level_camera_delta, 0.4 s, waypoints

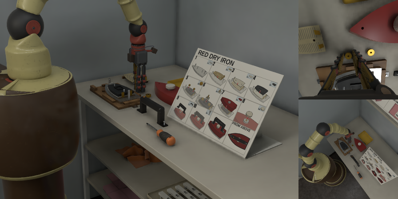R -45 676 1862, 0 100 0, 47 0 -88, 32. Base. Camera 701, 0 37 93, 100 -1 0

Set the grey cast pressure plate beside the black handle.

R499488500500501500500 B500500500
